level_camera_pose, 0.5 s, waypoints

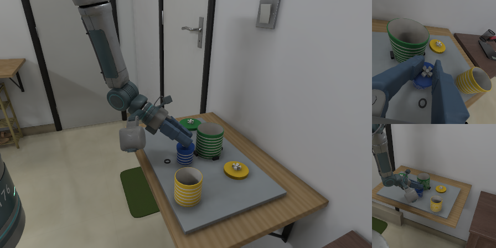R 19 379 601, 83 54 -17, -13 -11 -98, 23. Camera 477, 2 46 89, 100 -4 0
R505595400583554483487489402023

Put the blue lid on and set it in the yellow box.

R505598400582554483486489402013
